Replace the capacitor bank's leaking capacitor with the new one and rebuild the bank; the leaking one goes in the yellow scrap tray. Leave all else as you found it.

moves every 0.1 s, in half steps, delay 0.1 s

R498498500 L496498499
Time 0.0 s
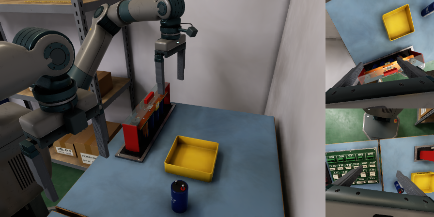C531 R450593338500600500554500584128e393540277 L502592443500600500446500416128e439541497

hold
R496500499
R496500499 L498498500
Re505496497 Le504496503
hold
Re505490495 Le505490505
Re505488495 Le505488505
Re507486495 Le505486507
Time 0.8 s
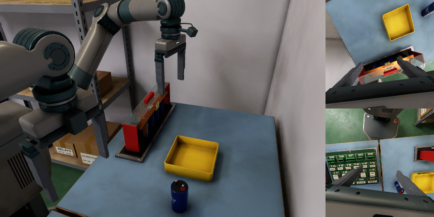C531 R450593338500600500554500584128e393539276 L502592443500600500446500416128e439540498

Re507486493 Le507486507
Re507484493 Le507486509
R498500500e507482493 Le509484509
Re509480491 L498500500e509482509
Re509480491 Le509480509
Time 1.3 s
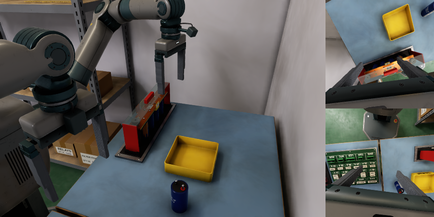C531 R450593338500600500554500584128e394536275 L502592443500600500446500416128e440537499

Re509478491 Le509478509
Re509476491 Le509476511
Re512474489 Le511476512
Re512472489 Le513474512
Re514472490 Le513472512
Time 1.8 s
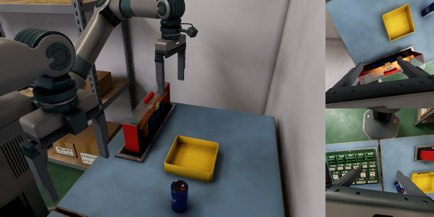C531 R450593338500600500554500584128e396529272 L502592443500600500446500416128e442531502

Re514470490 Le513472512
Re514470490 L496498499e513472512
Re515470490 Le514472512
Re515470492 Le515470510
Re515470492 Le515470510
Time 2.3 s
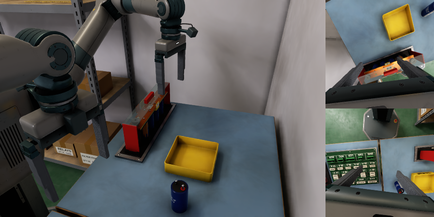C531 R450593338500600500554500584128e398524271 L502592443500600500446500416128e444527504

R496500499e515470492 Le515470510
Re517470492 Le515470508
Re517470494 Le515470508
Re517472494 Le515470508
Re517472494 Le515470506
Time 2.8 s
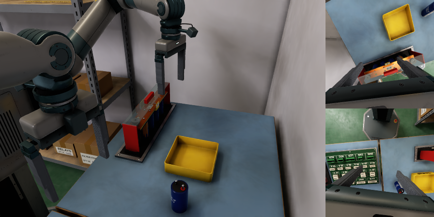C531 R450593338500600500554500584128e401516269 L502592443500600500446500416128e447519507

Re517472496 Le515470506
Re517472496 Le517472506
Re517472496 Le517472506
Re519472496 Le518470504
Re518472498 Le518470504
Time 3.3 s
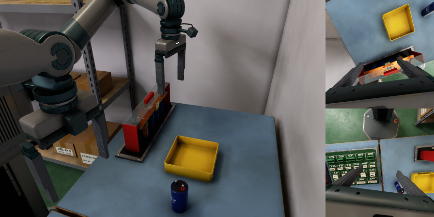C531 R450593338500600500554500584128e404510268 L502592443500600500446500416128e449513508

Re518474498 Le518470504
Re518474498 Le518472504
Re518474498 Le518472502
Re518474498 Le518472502
Re518474500 Le518470502
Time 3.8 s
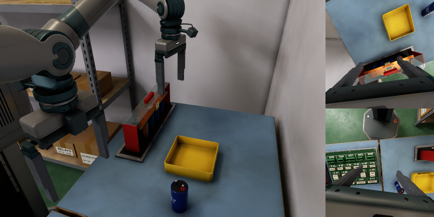C531 R450593338500600500554500584128e408504267 L502592443500600500446500416128e452506509

Re518474500 Le518472502
Re518476500 Le520472501
Re518478500 Le520472501
Re518478500 Le520474501
Re518478500 Le520476501
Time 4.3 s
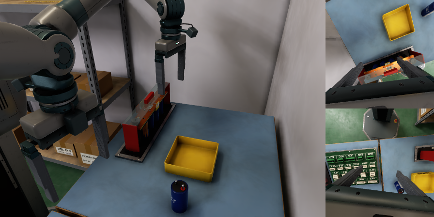C531 R450593338500600500554500584128e410500267 L502592443500600500446500416128e455501510

Re518478502 Le520476501
Re518478502 Le520476501
Re518478502 Le520476501
Re518478502 Le520478501
Re516480502 Le518480500
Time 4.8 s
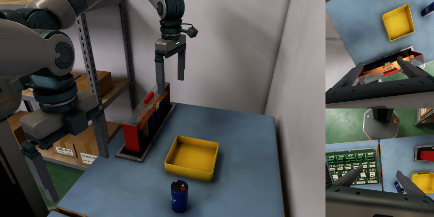C531 R450593338499600500554500584128e415494267 L502592443500600500446500416128e459495510

Re514482502 Le516484500
Re512486504 L496496499e514488500
R496496499e512488504 Le514490500
Re510488503 Le512492500
Re510490503 Le512492500
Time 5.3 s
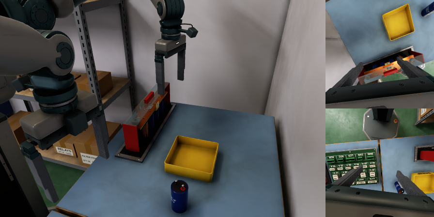C531 R450593338500600500554500584128e417490268 L502592443500600500446500416128e462491510

Re510492503 L498496500e510494499
Re508492503 Le510496501
R498496500e508492503 Le508498501
Re506494503 Le508500501
hold
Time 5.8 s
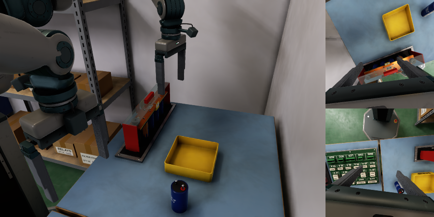C531 R450593338500600500554500584128e418488268 L502592443500600500446500416128e463490510

Re504498501 Le506500501
hold
hold
hold
hold
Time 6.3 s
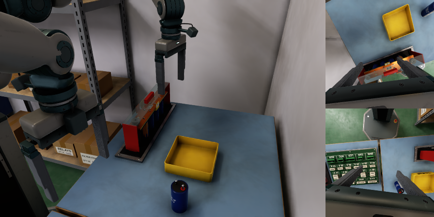C531 R450593338500600500554500584128e419488268 L502592443500600500446500416128e464489510

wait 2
L496496501
L495494503
L495494505500498498500
L495492509e495504503
L494494511502496498500e495508507
L496492514e493510509
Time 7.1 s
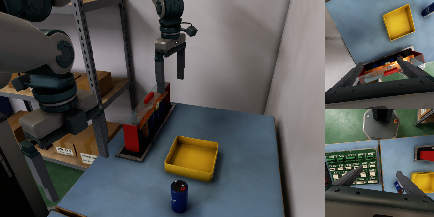C531 R450593338500600500554500584128e419487268 L502591444501600500447500415128e463489511

L496492516502496500500e493506507
L496490516502496498500e488506511
L494490517502496498500e486508512
L491492519502494498500e484510516
L491492521502494498500e484508514
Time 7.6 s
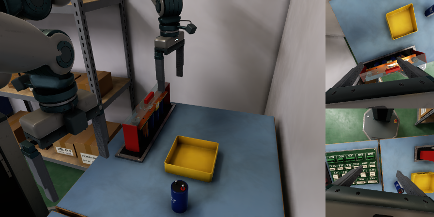C531 R450593338500600500554500584128e419487268 L502590447501600501449502414128e461489513

L491492521502494498500e484510514
L491492523502494498500e482514516
L489492521502494500500e481516518
L489492521502494500500e481516518
L487494520502492500500e481518518
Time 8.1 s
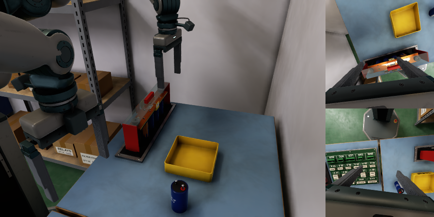C531 R450593338500600500554500584128e419487268 L500589452502600503454503411128e456490516

L487494520502492498500e479520519
L485496518500492498500e479522517
L485496518500494498500e480522515
L486498516500494500500e482524516
L484498514500494500500e482526516
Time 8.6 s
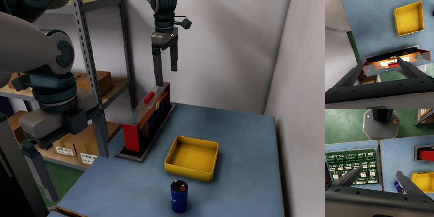C531 R450593338500600500554500584128e419487268 L498588456502600503458504409128e451493520

L484500512500494500500e486530512
L485500510500494500500e486528512
L485502508500494502500e491528509
L485502506500494502500e488530513
L485504504500494502500e490530511
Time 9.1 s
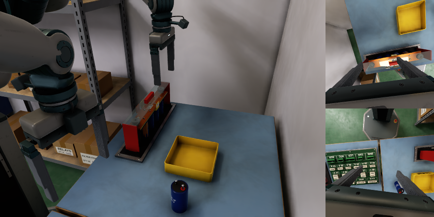C531 R450593338500600500554500584128e419487268 L495589458501600503462503407128e447498523

L486502502e490528511
L486504500498496500500e493526505
L486504498e493526505
L486504498498496500500e493526505
L488504496e495526505
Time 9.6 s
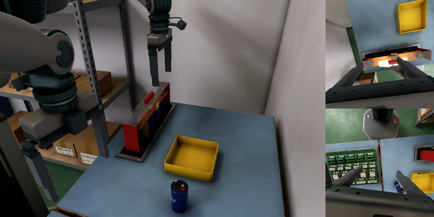C531 R450593338500600500554500584128e419487268 L493590458501600502465502406128e445503525

L488502496e495524505
L489504494500498502500e502522502
L491502495e502520502
L491502495498498502500e500520502
L493502495e502518498
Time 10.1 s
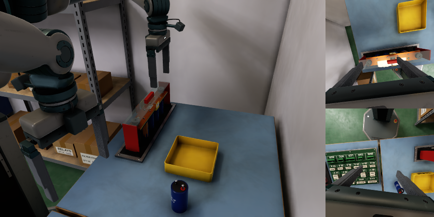C531 R450593338500600500554500584128e419487268 L492591457500600501466501406128e444508526

L493502495e500518502
L493502495
hold
L495498495
Le504508499
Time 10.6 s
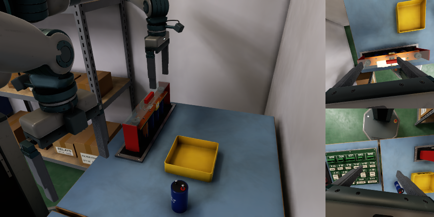C531 R450593338500600500554500584128e419487268 L491592457500600500467500406128e444510526

L494500497
hold
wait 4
L494496499
L494494499
hold
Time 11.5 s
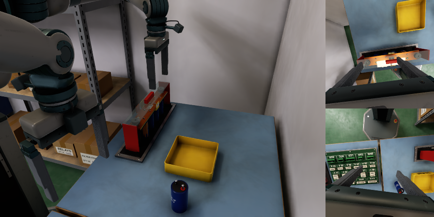C531 R450593338500600500554500584128e419487268 L490592456500600500467500406128e444511526

hold
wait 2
R496498497 L498498498
R495498495 L497498494 B500501501
R493498491 L497498490 B500502502
R493498489 L498498488 B499503503
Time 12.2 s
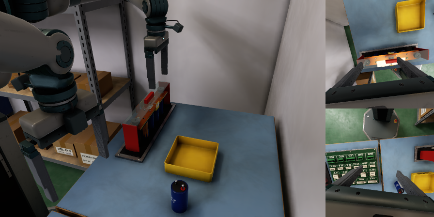C531 R450593338500600500554500584128e419487268 L490592456500600500467500406128e444511526

R492498487500502500500 L498498484500502500500 B499504503
R490498483 L497498479 B499506504
R487498478 L498498473 B499506504
R487500474500502500500 L498498469500502500500 B498507505
R484500470500504500500 L497498465500504500500 B498508506
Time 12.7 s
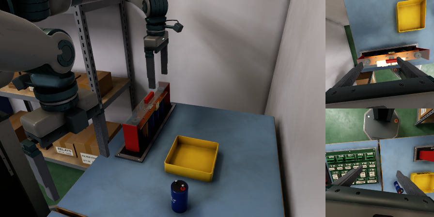C531 R450593339500600500554500584128e419487269 L490592457500600500467500405128e447511529

R483498465 L497496463 B498509507
R483498465500504500500 L497498459498504500500 B498509508
R481498461500504500500 L498498455500504500500 B498510509
R478500457500504500500 L497498451500506500500 B498511509
R478498453500506500500e470492468 L497498447 B498512509
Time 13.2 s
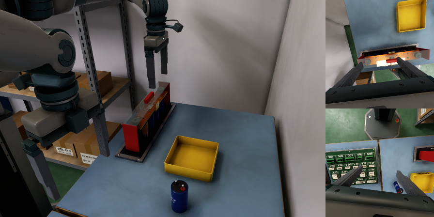C531 R450593339500600500554500584128e420487269 L490592458500600500468500405128e452513533

R477498450e468490467 L497498445500506500500 B497513510
R477498450500506500500e466492465 L498498441 B497514511
R475498448e463498461 L498496441498506500500 B497514511
R475498446500506500500e460502456 L498496437498506500500 B497514511
R474498442500506500500 L499498433500506500500 B496515512
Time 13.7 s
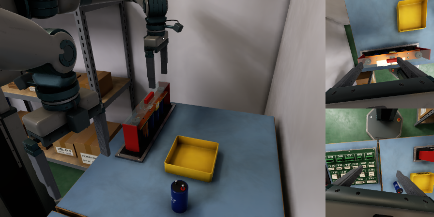C531 R450593340500600500553500585128e419486271 L490592458500600500467500405128e460515537

R472500440500506500500 L497498431500506500500 B496516512
R470500439498506500500 L497498431500506500500 B497516512
R470498437498506500500 L498498429500506500500e568508447 B497516513
R470498435500506500500 L498498427500506500500 B497516513
R470498435500508500500 L496498425500506500500 B496517513
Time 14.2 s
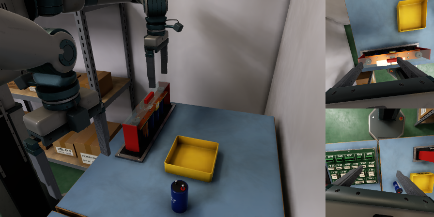C531 R451593340500600500553500585128e418486272 L490592459500600500468500405128e467517540

R469500433500508500500e444500454 L496498425500508500500 B496517513
R468498435e443498456 L496498425 B496517514
R468498435500506500500e439498455 L498498425498508498500 B496517514
R471498433500506500500 L498498423 B496517514
R471500433500508500500 L498498423500508500500 B497517513
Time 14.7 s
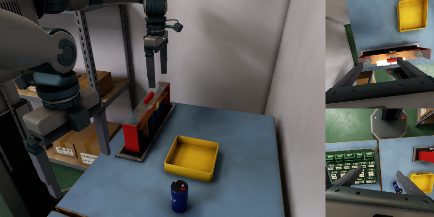C531 R450593340500600500553500585128e415486273 L490592459500600500468500405128e476519542

R469498433500508500500 L498496423500508500500 B497517513
R471500433500508500500 L498498423 B496517513
R471498433498506500500 L498498425500506500500 B496517513
R470498437498506500500e438504463 L496498429500506500500e552502430 B497517513
R470498437498506500500e438502465 L497498431500506500500 B497516513
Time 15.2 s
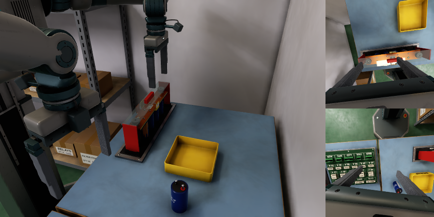C531 R451593340500600500553500585128e409487276 L490592459500600500468500405128e485522543

R472500440500506500500e440504470 L499498431498506500500 B496515513
R474500440500506500500 L499498431498506500500 B496515512
R473498444500506500500 L497496433500506500500 B497515511
R475498446500506500500 L497498437500506500500 B497514511
R477498448500506500500 L500498439500506500500 B497514511
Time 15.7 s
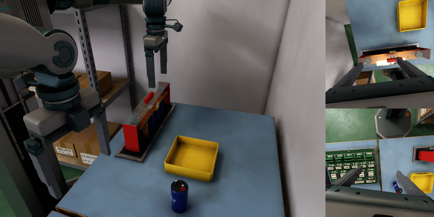C531 R451593340500600500553500585128e404488279 L490592459500600500468500405128e489522543

R477500448500506500500 L498500443500506500500 B497513510
R478498453 L499498447498506498500 B498512509
R478498455498504500500 L499498449 B498511509
R480498457498504500500 L499498451498504500500 B498511509
R481498461498504502500e463504487 L498498455500504500500 B498510508
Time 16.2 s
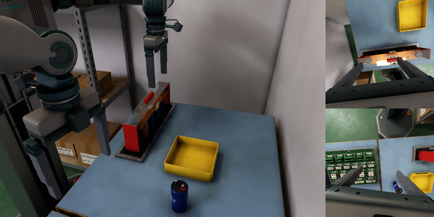C531 R451593340500600501553499585128e398491281 L490592458500600500468500405128e492523543

R484498468500504500500e467504489 L497498461500504500500 B498509507
R486498470500504500500 L499498464500504500500 B498508506
R486500472 L498498467 B498507506
R487500474 L498500471500502500500 B499506505
R489498478500502500500 L499500476 B499506504
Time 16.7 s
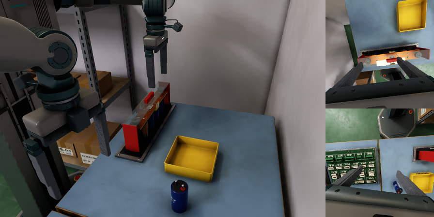C531 R451593339500600500553500585128e393493284 L489592458500600500468500405128e494524542

R492498483 L499498480500502500500 B499505503
R492498487 L500498486 B499503503
R493498491498502500500 L497498490 B500502502
hold
hold
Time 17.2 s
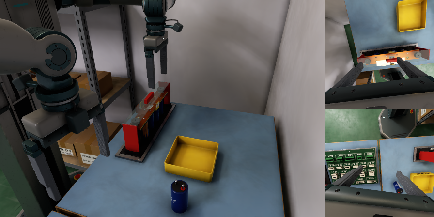C531 R450593339500600500553500585128e391494285 L490592457500600500468500405128e494524542

hold
L498498502
hold
hold
R505498525500508500460e525504506 L474498500500500500460
R511498550500518500460e551510513 L446500497500500500460
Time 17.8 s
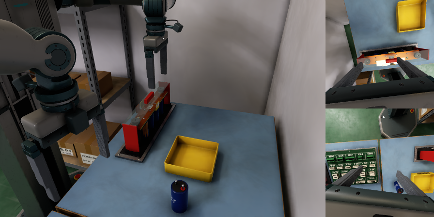C531 R451593339500600500554500584117e392495285 L489592457500600500468500405113e495524541

R521498584500530500460e584518524 L408502492500502498460
R528496609500538500462e610512537 L387508489498502498460
R531496625500544500500e630502552 L383532482495502491460
R532496632500546498500e636492565 L398562478494502485460
R534498636500548498500e639488577 L431594474491502477467
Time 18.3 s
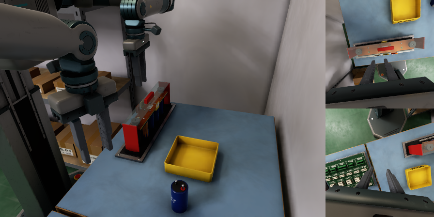C531 R457593360500600499574501567050e414495293 L469596454504600499467500405005e496529534

R534498634502548498500e631490587 L467616473488502468500
R532498632502548500500 L497624475484500455500e488588458
R533496630502548500500 L515624478481500447500e486580458
R531496631502548500500 L523604481479500445500e483574465
R532496632502548498500 L524584485481500449500
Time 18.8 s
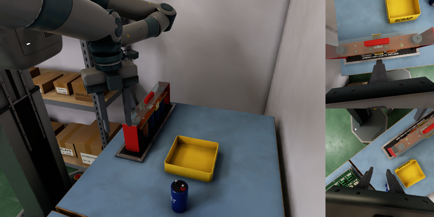C531 R464592386499600499592501538050e440493312 L467621449534593489467500406000e494548524

R532496632500548498500 L517552492487500464500
R534498632500548498500 L511530495491502477500
R534498632500548498500e581506618
R534498632502548498500e571506617
R532496632502548498500e564506624
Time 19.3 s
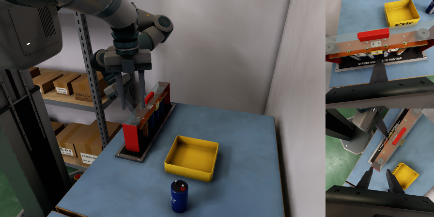C531 R472592413500600499600500505050e459494336 L470629448549585482467500406000e491557522

R532496632502548500500e556508621
R533502630502546498500e550512624
R532510623502544498500
R525522598500536498500
R515532569500526498500
